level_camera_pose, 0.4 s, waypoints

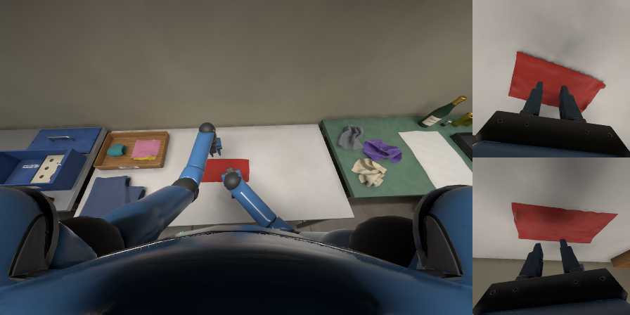R -29 813 362, -6 84 54, -95 11 -28, 35. L -123 814 495, 7 100 2, 98 -7 17, 34. Base. Head 0 60. Camera 945, 0 87 50, 100 0 0
R493703340494584554405511472035 L469703374507600502598493517034 B500500500 E500500

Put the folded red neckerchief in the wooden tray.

R487702341501587549400499502035 L475702378500600493600500502034
